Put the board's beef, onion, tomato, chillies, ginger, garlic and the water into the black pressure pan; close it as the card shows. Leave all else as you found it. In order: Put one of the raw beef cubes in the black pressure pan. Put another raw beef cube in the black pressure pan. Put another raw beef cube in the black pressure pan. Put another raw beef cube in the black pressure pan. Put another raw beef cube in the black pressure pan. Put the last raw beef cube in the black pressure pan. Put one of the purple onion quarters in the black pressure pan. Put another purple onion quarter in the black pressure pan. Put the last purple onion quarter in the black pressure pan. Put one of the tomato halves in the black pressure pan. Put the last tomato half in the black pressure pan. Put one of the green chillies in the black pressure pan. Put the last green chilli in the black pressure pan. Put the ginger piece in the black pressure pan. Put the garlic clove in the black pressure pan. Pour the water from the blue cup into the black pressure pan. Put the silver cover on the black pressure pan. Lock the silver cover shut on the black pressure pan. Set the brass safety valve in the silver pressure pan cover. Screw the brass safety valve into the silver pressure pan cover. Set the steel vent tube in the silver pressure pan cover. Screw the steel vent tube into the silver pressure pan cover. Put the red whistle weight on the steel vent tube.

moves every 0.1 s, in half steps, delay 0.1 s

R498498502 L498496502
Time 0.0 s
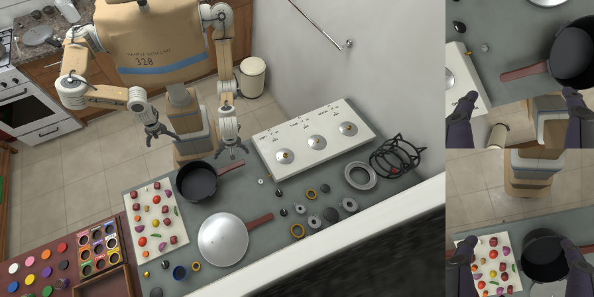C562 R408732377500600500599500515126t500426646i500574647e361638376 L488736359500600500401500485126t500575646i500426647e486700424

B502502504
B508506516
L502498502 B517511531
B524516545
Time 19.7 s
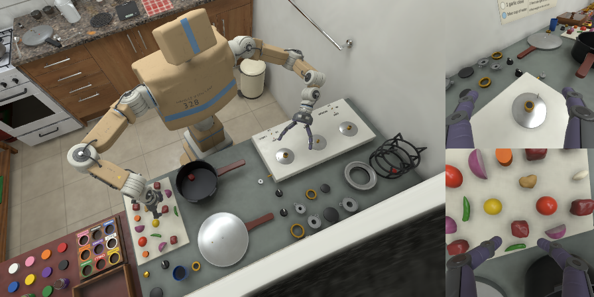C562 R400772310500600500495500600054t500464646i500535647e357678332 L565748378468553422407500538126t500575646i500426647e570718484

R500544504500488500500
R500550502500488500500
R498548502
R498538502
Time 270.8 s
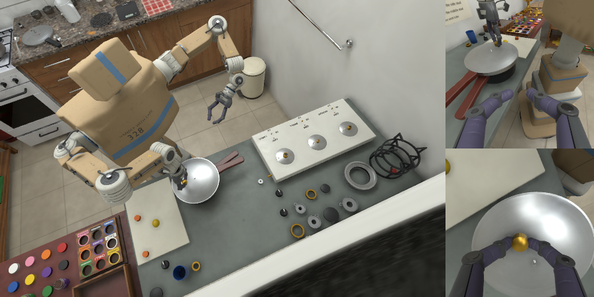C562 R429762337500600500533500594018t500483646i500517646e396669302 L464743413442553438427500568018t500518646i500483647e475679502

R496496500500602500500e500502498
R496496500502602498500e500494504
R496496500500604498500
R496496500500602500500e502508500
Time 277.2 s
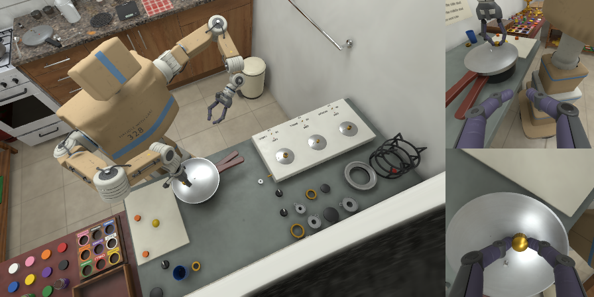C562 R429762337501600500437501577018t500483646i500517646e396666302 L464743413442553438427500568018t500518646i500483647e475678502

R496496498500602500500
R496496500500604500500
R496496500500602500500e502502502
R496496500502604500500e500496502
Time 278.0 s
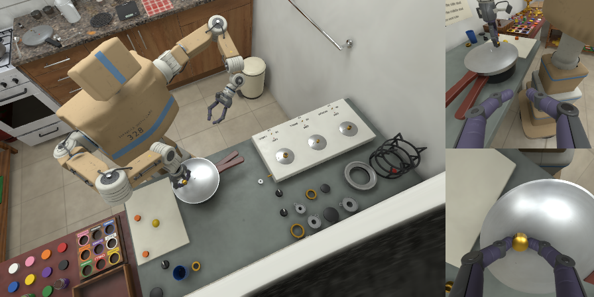C562 R429762337500600499575501566018t500483646i500517646e396669301 L464743413442553438427500568018t500518646i500483647e475678502

R496496500500604498500e500496502
R496496500500596500500t500510497i500486495
R496494500500560500500t500503499i500495499
Rt500499500i500501500
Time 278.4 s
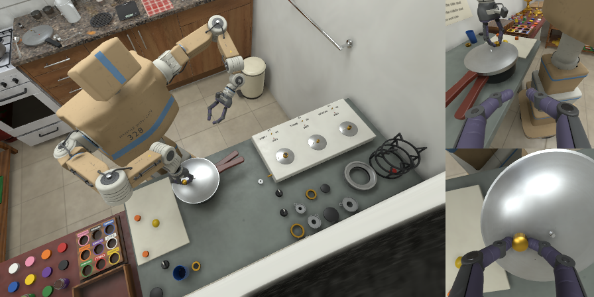C562 R429762337500600499600500508019t500482646i500518646e396670301 L464743413442553438427500568018t500518646i500483647e475679502

Rt500497500i500503500
R498496500500500500500t500496499i500504499
hold
hold
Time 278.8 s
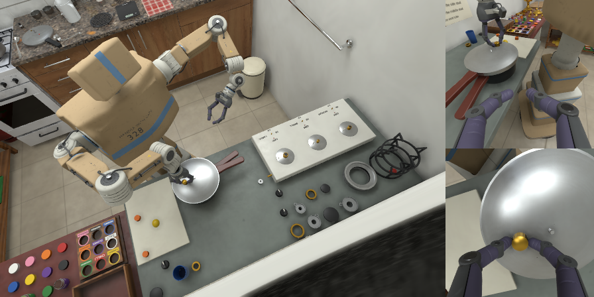C562 R429761337500600499600500507026t500478646i500521646e396670301 L464743413442553438427500568018t500518646i500483647e475679502

R496498500t500498500i500501500
Ri500501501e500492502
hold
hold
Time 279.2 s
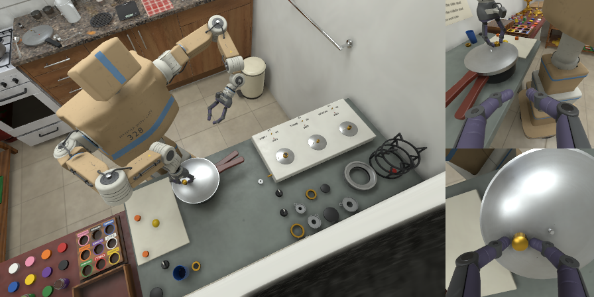C562 R429762337500600499600500507030t500477645i500523647e396668301 L464743413442553438427500568018t500518646i500483647e475678502

R498498500500458500500
R498498500500414500500
R498498500500398500500
R496498498500398500500e500480510
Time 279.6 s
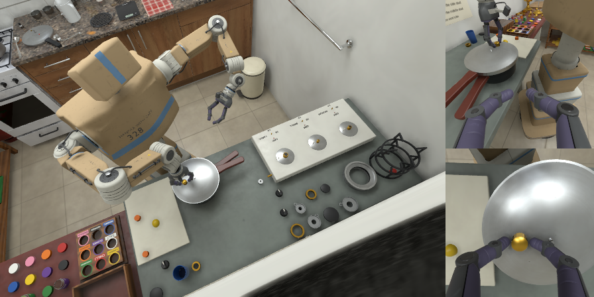C562 R429762337500600499584500555030t500477646i500523647e396667302 L464743413442553438427500568018t500518646i500483647e475678502

R496496500500398500500
R496496500500396500500
R498498500500396500500
R498498500500396500500e502482514
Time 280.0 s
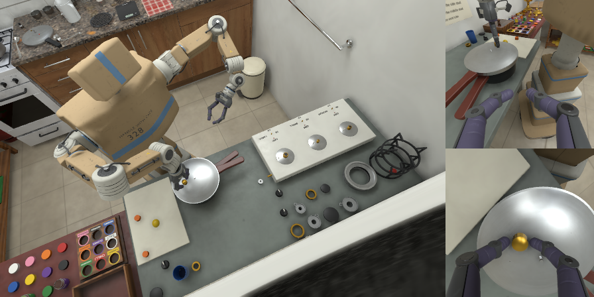C562 R429762337500600500522500598030t500477646i500523647e396663304 L464743413442553438427500568018t500518646i500483647e475679502

R496498500500396500500
R496498498500396500500
R498498498500396500500
R498498500500398500500e502480518
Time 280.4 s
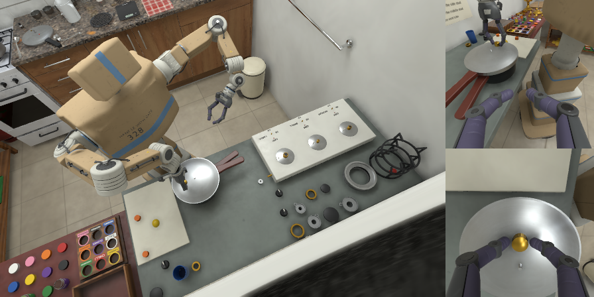C562 R429762337500600500447500585030t500477646i500523647e396659306 L464743413442553438427500568018t500518646i500483647e475679502

R496498500500398500500
R496496500500394500500
R496496500500398500500
R496498500500398500500e502484520
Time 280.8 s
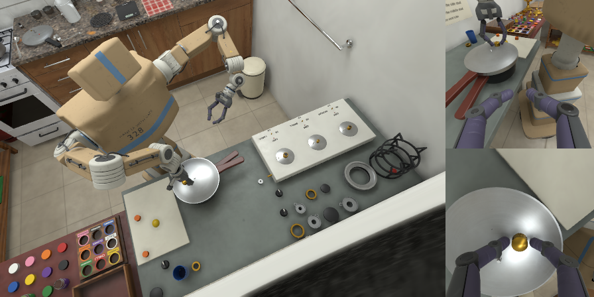C562 R429762337500600500403500524030t500477646i500523647e396655310 L464743413442553438427500568018t500518646i500483647e475679502

R498498498500396498500e502490514
R498498500500398498500e502498504
R498498500500396500500e502504498
R496498500500396500500
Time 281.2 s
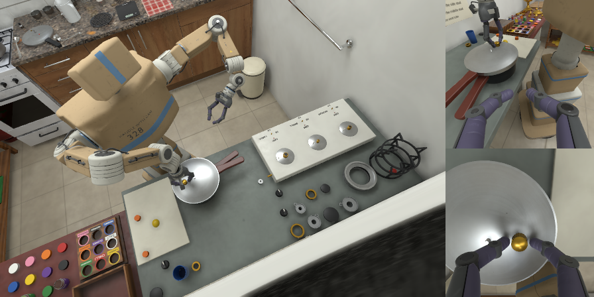C562 R429762337500600500414500449030t500477646i500523647e396653311 L464743413442553438427500568018t500518646i500483647e475678502

R496496500500396500500e502500504
R498496500500396500500e502504498
R498498500500396500500
R498498498500402500500e502504500
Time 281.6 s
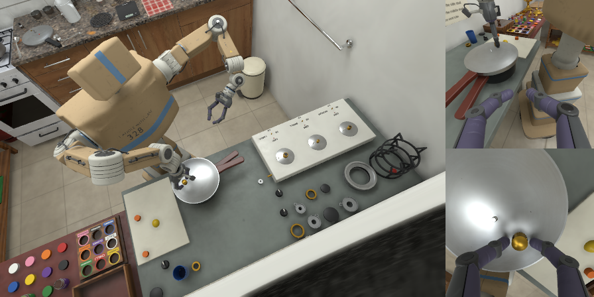C562 R429762337500600500474500403030t500477646i500523647e396653312 L464743413442553438427500568018t500518646i500483647e475678502

R496498500500438498500
hold
R496498498500496500500
Rt500504501i500495500
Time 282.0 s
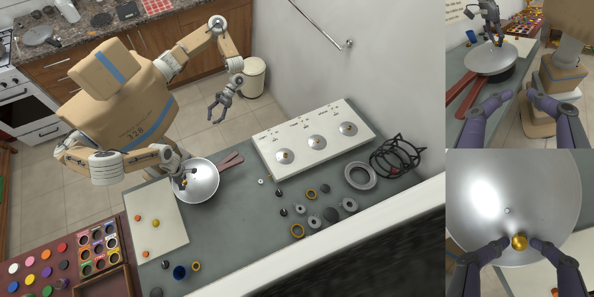C562 R429762337500600500502500400030t500477646i500523647e396653311 L464743413442553438427500568018t500518646i500483647e475678502

R498498500
Rt500504500i500494500
Rt500506500i500494500
Rt500502499i500498499
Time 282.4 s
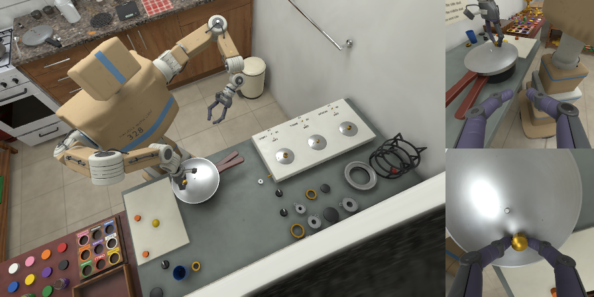C562 R429762337500600500502500400022t500480646i500518647e396653311 L464743413442553438427500568018t500518646i500483647e475678502

Rt500513495i500482492
Rt500525488i500466481
Rt500532482i500456471
R498496500500508500500
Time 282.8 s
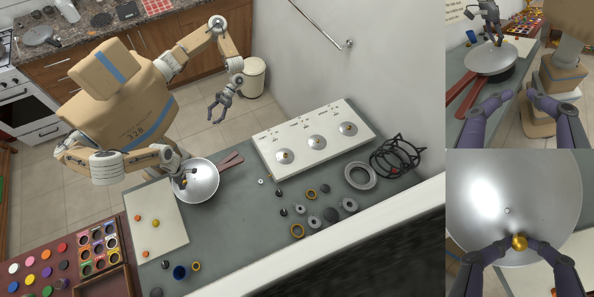C562 R429762337500600500502500400017t500483646i500516646e396654311 L464743413442553438427500568018t500518646i500483647e475678502

R498494500500544500500
R498494500500582498500
R498494498500600498500
R498494498500602500500
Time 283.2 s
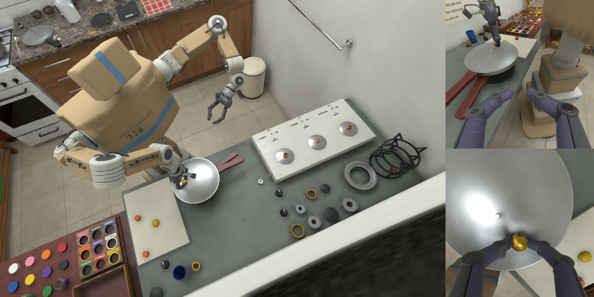C562 R429762337500600500454500411016t500483645i500516646e396656308 L464743413442553438427500568018t500518646i500483647e475678502

R498494498500602500500
R498494498500602500500
R496494500500602500500
R496494500500604500500
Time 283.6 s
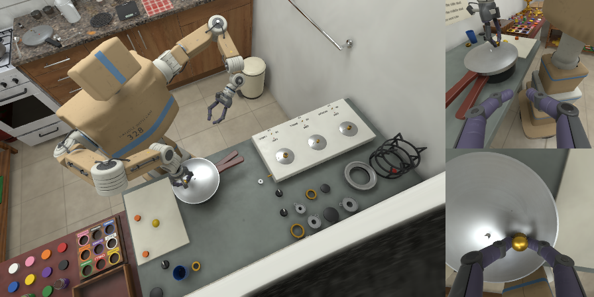C562 R429762337500600500405500468016t500483645i500516646e396661305 L464743413442553438427500568018t500518646i500483647e475678502

R496494500500602500500e500514492
R496494500500604500500
R496494500500604500500
R496494500500604500500
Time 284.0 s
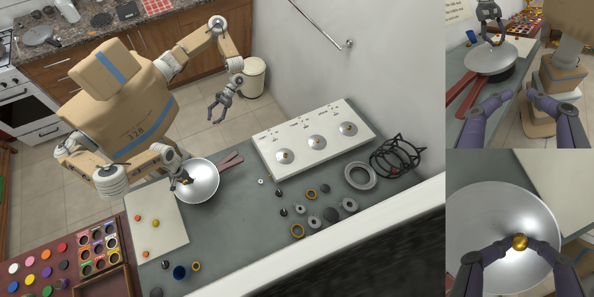C562 R429762337500600500410500543016t500483645i500516646e396665303 L464743413442553438427500568018t500518646i500483647e475679502

R496494500500604500500
R496494500500604500500e502512498
R496494500500604500500
R496494500500604500500
